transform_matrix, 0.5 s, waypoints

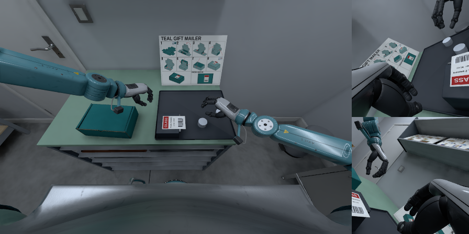R 445 -138 156, 42 53 -73, 57 47 67, 24, tips 15 28 125, 21 66 125, 4 66 125. L 488 138 158, 14 -15 -98, -68 71 -21, 14, tips 15 -32 125, 21 -61 125, 4 -62 125. Base. Head 0 56. Camera 116 0 582, 56 0 -83, 0 -100 0
right matrix: -0.701 0.573 0.424 0.445 0.705 0.471 0.530 -0.138 0.104 0.671 -0.734 0.156; gripper: 0.024; thumb: 0.015 0.028 0.125; index: 0.021 0.066 0.125; middle: 0.004 0.066 0.125
left matrix: -0.722 -0.677 0.140 0.488 -0.691 0.706 -0.153 0.138 0.005 -0.207 -0.978 0.158; gripper: 0.014; thumb: 0.015 -0.032 0.125; index: 0.021 -0.061 0.125; middle: 0.004 -0.062 0.125
base: 0.000 0.000 0.000
head: 0.001 0.980

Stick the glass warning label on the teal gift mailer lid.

right matrix: -0.772 0.502 0.390 0.441 0.627 0.502 0.596 -0.137 0.104 0.704 -0.702 0.150; thumb: 0.015 0.027 0.125; index: 0.021 0.066 0.126; middle: 0.004 0.066 0.126
left matrix: -0.722 -0.677 0.140 0.488 -0.692 0.706 -0.153 0.138 0.005 -0.207 -0.978 0.158; index: 0.021 -0.062 0.125; middle: 0.004 -0.062 0.126
head: 0.004 0.978
